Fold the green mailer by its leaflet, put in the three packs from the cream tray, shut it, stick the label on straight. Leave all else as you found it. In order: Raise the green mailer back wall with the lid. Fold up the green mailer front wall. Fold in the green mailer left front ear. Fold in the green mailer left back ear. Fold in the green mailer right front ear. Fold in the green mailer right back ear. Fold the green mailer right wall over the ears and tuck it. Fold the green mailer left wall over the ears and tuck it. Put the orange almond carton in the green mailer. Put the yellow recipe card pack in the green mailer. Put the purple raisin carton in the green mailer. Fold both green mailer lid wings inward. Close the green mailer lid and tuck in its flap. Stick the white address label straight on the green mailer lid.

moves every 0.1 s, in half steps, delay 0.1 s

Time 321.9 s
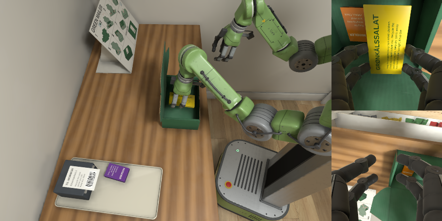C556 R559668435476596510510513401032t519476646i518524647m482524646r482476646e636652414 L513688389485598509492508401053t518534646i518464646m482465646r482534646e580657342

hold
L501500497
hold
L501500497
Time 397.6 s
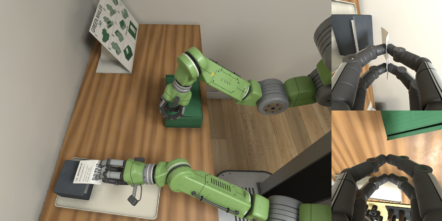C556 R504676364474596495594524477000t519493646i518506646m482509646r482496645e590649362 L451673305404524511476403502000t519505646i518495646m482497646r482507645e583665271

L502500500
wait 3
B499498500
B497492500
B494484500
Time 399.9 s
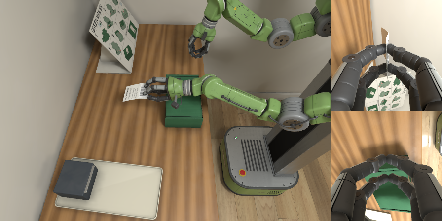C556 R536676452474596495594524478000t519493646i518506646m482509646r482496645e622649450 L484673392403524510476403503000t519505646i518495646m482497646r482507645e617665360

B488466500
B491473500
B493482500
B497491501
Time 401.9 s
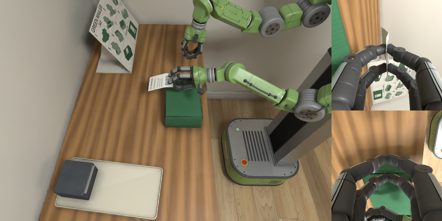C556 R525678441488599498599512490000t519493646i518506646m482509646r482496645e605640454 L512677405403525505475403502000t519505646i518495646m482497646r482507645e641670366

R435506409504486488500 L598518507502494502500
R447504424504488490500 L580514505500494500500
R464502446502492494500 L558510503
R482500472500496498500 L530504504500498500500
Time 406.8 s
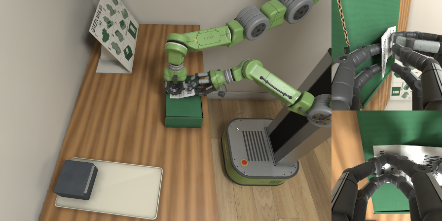C556 R510695407499600500600501499000t519496646i518505646m482506646r482497646e582629435 L530691407411546500454411499014t519515646i518485646m482486645r482515647e648670362

L508508500
L510506500m500491502
L514506500
L518506500i500497501
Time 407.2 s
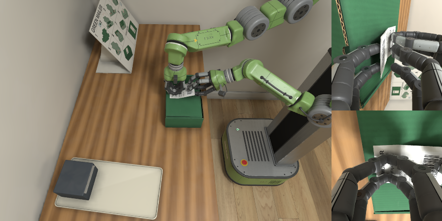C556 R510695407500600500600500499000t519496646i518505646m482506646r482497646e582629435 L531691407411546500454411499016t519515646i518483647m482483647r482515647e649670362

L522504500
L526504500i500499501m500496500
L532502500
L538502500i500501500m500498499
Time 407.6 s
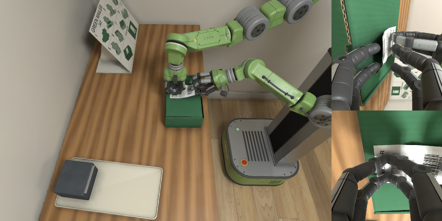C556 R511695406500600500600500499000t519496645i518505646m482507646r482497646e582629435 L534690407411546500454411499017t519515646i518481648m482482648r482515647e651670360

L538500494i500503499
L534498484500498498500m500497500
L532494456500490500500i500503499m500503499
L531492428500484500500m500505499
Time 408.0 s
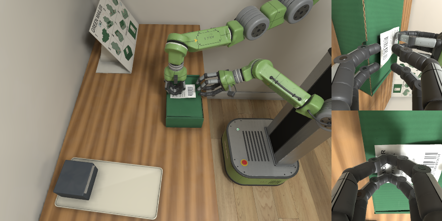C556 R511695406500600500600500499000t519496646i518505646m482506646r482497646e582629435 L541690404412547499453412499015t519515646i518484647m482480647r482515647e657669355

L531492408498480500500
L529490398498478500500
L529488396500476500500
L531484398500476498500
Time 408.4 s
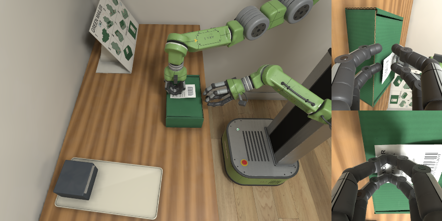C556 R511695406500600500600500499000t519496646i518505646m482506646r482497646e582629435 L548688384413547487453412492014t519515646i518485647m482485646r482515647e667666350

L531470404502476492500
L529458412502480488500
L525458430502484488500
L518466452502488490500
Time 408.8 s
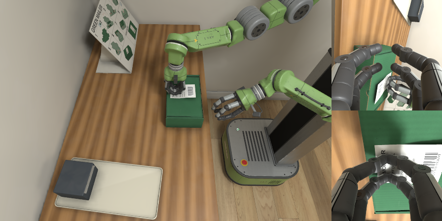C556 R511695406500600500600500499000t519496646i518505646m482506646r482497646e582629435 L555681364419553475450415484014t519515646i518485647m482485646r482515647e675663351

L508480476
L502494492500496498500
hold
hold
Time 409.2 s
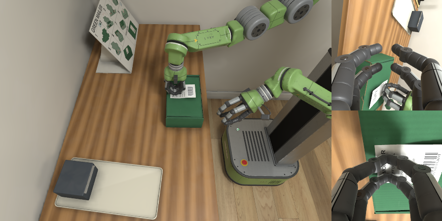C556 R511695406500600500600500499000t519496646i518505646m482506646r482497646e582629435 L556678360422556472448417481014t519515646i518485647m482485646r482515647e676662353

hold
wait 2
L498500502
hold
hold
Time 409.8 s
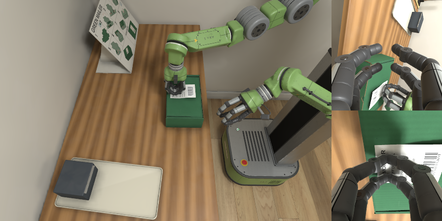C556 R511695406500600500600500499000t519496646i518505646m482506646r482497646e582629435 L556678360422556472448417481014t519515646i518485647m482485646r482515647e675662353

hold
R506510504500500500500
R510502504500500502500
R518494504500500504500 L500498500
R528488502500500506500
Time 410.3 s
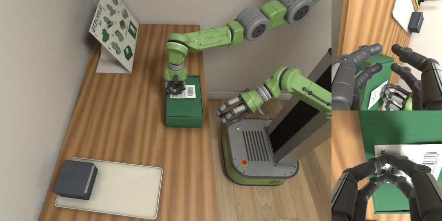C556 R511695407498600500600502499000t519496646i518505646m482506646r482497646e585632435 L556679360422556472448417481014t519515646i518485647m482485646r482515647e675662353

R538488502500500506500
R546494502
R540502502500500502500
R528508502
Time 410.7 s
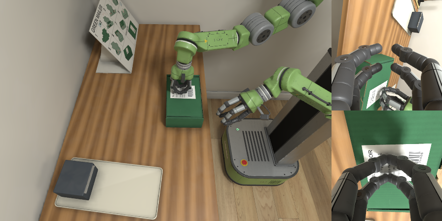C556 R519693407495600500600505499000t519496646i518505646m482506646r482497646e594639437 L556678359422556472448417481014t519515646i518485647m482485646r482515647e676662353

R516512502
R508512500t500522486i500467477r500532477
R506506500t500516490i500474484m500475485r500524484
R508498502500500498500t500509495i500484492m500485492r500515492 L502500502
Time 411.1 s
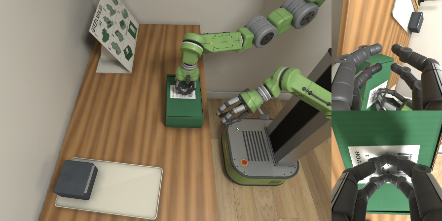C556 R522695407494600500600506499000t519496646i518505646m482506646r482497646e596641437 L556678360422556472448417481014t519515646i518485647m482485646r482515647e675662353

R516492502t500501498i500494497m500495497r500504497
R524486502500500498500t500500499i500498499m500499499r500501499
R536488500500500500500t500500499
R542496500
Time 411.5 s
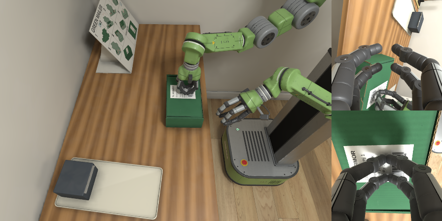C556 R525693407496600500600504499000t519493646i518506646m482508646r482495646e599642438 L556678360422556472448417481014t519515646i518485647m482485646r482515647e675662353

R536504502
R524510502500500500500
R514514502m500497498
R508514500r500503498
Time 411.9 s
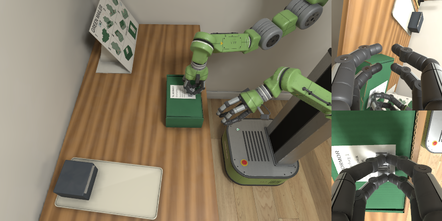C556 R532695407495600500600505499000t519492646i518506646m482508646r482495646e604645439 L556678360422556472448417481014t519515646i518485647m482485646r482515647e675662353

R504508500
R504506500500500500500
Rt500511495i500486493m500485493r500515493
Rt500520489i500474483m500473484r500527483
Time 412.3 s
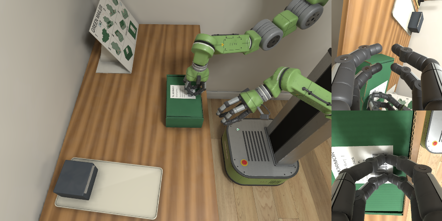C556 R532695407495600500600505499000t519492646i518505645m482508645r482495645e604646439 L556678360422556472448417481014t519515646i518485647m482485646r482515647e675662353

Rt500524486i500469478m500468479r500532478
Ri500469479m500468480r500531479
Rt499522488i500470480m500469481r500530480 Lt500503500i500497500m500497500r500503500
R502496502500500504500t499511493i500482489m500481489r500518489 Lt500509500i500492500m500491500r500509500
R504488504500500506500t500489500i500508499m500506499r500491499 Lt500514500i500486500m500486500r500514500
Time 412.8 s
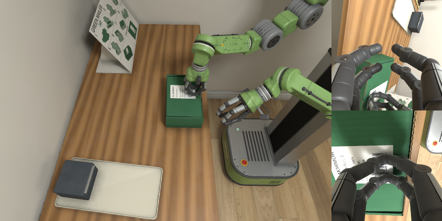C556 R532696406494600500600506499000t519495645i518504645m482506645r482497645e604646439 L556678360422556472448417481017t519516646i518484647m482484646r482516647e675662353

R504474508500500510500t500478502i500527502m500525502r500472502 Lt500515500i500485500m500485500r500515500
R506464516500504514500t500474502i500529502m500526502r500471502 Lr500511500
R512460538498510514500
R519460564498514512500
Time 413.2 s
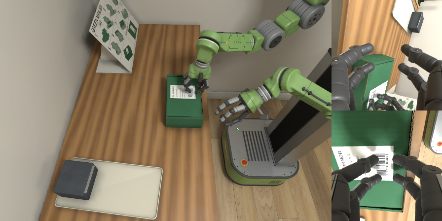C556 R533690409486599500599514497039t518472646i518527646m482527646r482473646e610648442 L556678359422556472448417481047t519532646i518469647m482469646r482531647e675662353

R521460582498518512500 Li500499500
R521460590498520512500
R523458592498520510500
R523458592500520510500
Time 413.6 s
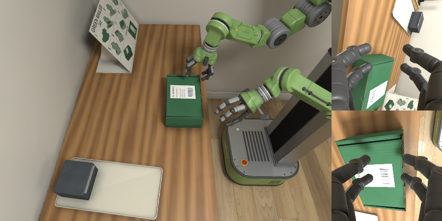C556 R536682426477597501596523484050t518467646i518533646m482533646r482467646e619650450 L556678360422556472448417481049t519533646i518467647m482467646r482533647e675662353

R521460592500522510500
R521462588500520510500
R517468572500516508500
R512478550500512504500
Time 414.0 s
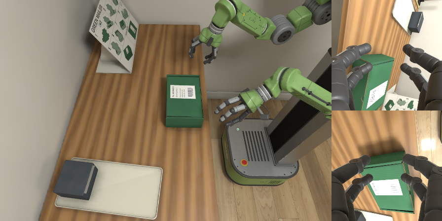C556 R540673444470595503591530470051t518467646i518533646m482533646r482467646e626651456 L556678360422556472448417481049t519533646i518467647m482467646r482533647e675662353

R508488526
hold
hold
hold
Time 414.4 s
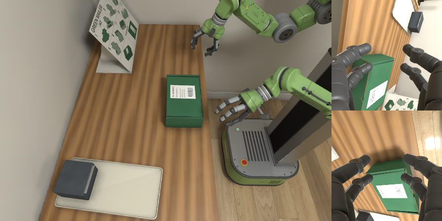C556 R542671449469595504589531467051t518467646i518533646m482533646r482467646e627650457 L556678360422556472448417481049t519533646i518467647m482467646r482533647e675662353

R500500500500500502500
Re504496500
Le500502502
hold
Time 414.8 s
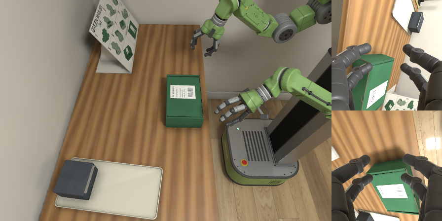C556 R541671449468595504589531467051t518467646i518533646m482533646r482467646e627650457 L556678360422556472448417481049t519533646i518467647m482467646r482533647e675662353

hold
hold
hold
hold
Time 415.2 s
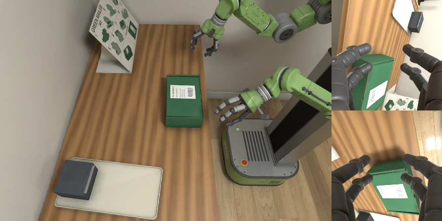C556 R541671449468595504589531467051t518467646i518533646m482533646r482467646e627650457 L556678360422556472448417481050t519533646i518467647m482467646r482533647e675663353

hold
hold
hold
hold
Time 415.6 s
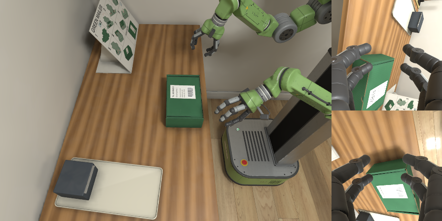C556 R541671449468595504589531467051t518467646i518533646m482533646r482467646e627650457 L556678360422556472448417481050t519533646i518467647m482467646r482533647e675663353

hold
hold
hold
hold
